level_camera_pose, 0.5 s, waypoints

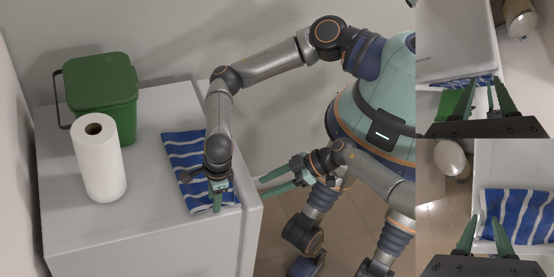R 27 1086 767, -2 100 5, -28 -5 96, 33. L 162 1068 802, -79 62 -2, 3 0 -100, 40. Camera 1113, 1 74 67, 100 -1 0
R507772442498600505472495596033 L540767451421562498503500400040

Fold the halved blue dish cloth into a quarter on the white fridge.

R507773441498600505472495596033
